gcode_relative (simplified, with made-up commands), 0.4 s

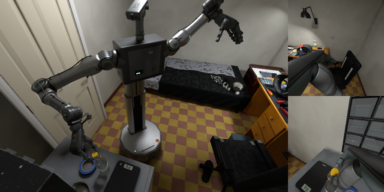R 511 -503 240, 29 41 -87, 82 -57 0, 15, tips 18 33 148, 18 78 149, 8 54 75, -12 51 67, -26 49 61. L 430 416 686, 56 -32 -76, -47 -88 3, 114, tips 18 13 147, 25 -124 148, 5 -124 149, -15 -125 145, -33 -123 122. Camera 933 -402 946, -68 33 -65, 44 90 0

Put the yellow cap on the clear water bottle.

T1 G91 G1 X4.9 Y7.8 Z-2.8 A0.0 B-0.4 C0.0 S0.0
